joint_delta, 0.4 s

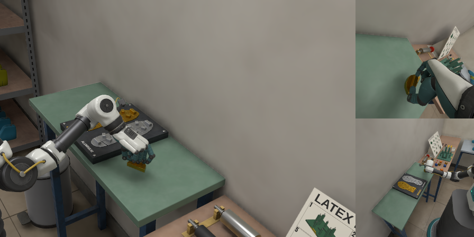R joints 11 32 98 -7 -95 68, 433 -507 57, 2 -7 -100, 31 -95 7, 18, tips 17 23 107, 17 68 108, 6 45 63, -10 43 56, -22 41 51. Torso joints 458. Base. Camera -339 -1183 829, 71 49 -50, 60 -80 7

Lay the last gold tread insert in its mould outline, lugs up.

R432508625605597311484t501509497i502490496m500500500r500500500l501499501 B500500500
